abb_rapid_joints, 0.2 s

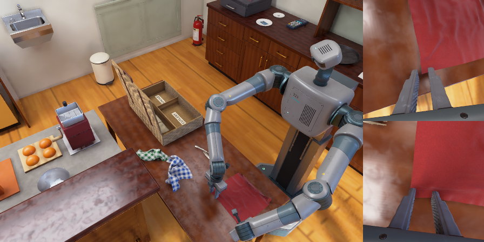R joints 88 9 -119 72 98 -62 60, 676 -39 13, 0 0 -100, 0 100 0, 32. L joints 81 20 -113 44 -52 80 -78, 693 192 24, -34 -29 -89, -94 10 33, 20. Torso joints 785. Base. Camera 1258 499 1403, -39 -58 -71, -82 57 -1
T_ROB_R: MoveAbsJ [88.4,9.4,-119.4,71.6,98.3,-61.6,60.3], vmax, fine, tool0;
T_ROB_R: g_MoveTo 32.4;
T_ROB_L: MoveAbsJ [81.4,20.0,-113.0,43.8,-52.3,79.9,-77.5], vmax, fine, tool0;
T_ROB_L: g_MoveTo 20.1;
Set_torso [785.4];
Set_base [0.0,0.0,0.0];

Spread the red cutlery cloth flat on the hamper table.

T_ROB_R: MoveAbsJ [90.0,10.2,-118.9,73.7,98.5,-62.6,61.2], vmax, fine, tool0;
T_ROB_L: MoveAbsJ [84.5,22.4,-113.7,51.3,-54.8,77.3,-76.0], vmax, fine, tool0;
T_ROB_L: g_MoveTo 30.1;
Set_base [0.0,0.1,0.0];
